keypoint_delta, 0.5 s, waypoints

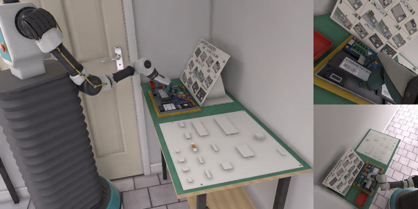R 1 612 1312, -1 100 4, 98 0 18, 52, tips 15 13 125, 24 80 126, 7 80 125, -11 42 56, -22 41 51. Base. Camera 642, -3 46 89, 100 7 0

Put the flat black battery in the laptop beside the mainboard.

R500506497514499507485499500t502530494i499484498m500485497r500500500l500500500 B500500500
